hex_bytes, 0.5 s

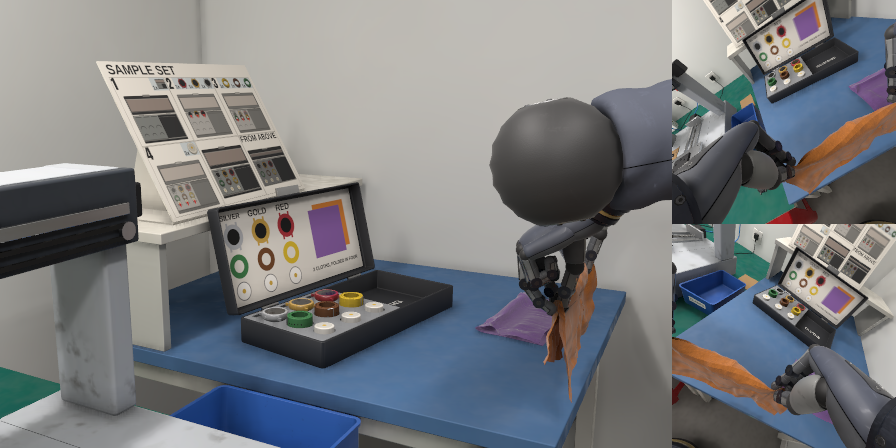R 369 274 1035, -3 98 -18, -88 6 48, 0, tips 14 38 125, 25 47 125, 4 48 126, -10 43 56, -22 42 51. L 277 276 858, 13 99 9, 87 -7 -49, 0, tips 15 -38 126, 23 -49 125, 3 -48 126, -10 -43 56, -22 -42 51. Base. Camera 432, 0 20 98, 100 0 0

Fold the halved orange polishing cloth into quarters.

800800800800800800FFF800800800800800800800800800800800800800800800800800800800800800FFF800800800800800800800800800800800800800800800800800800
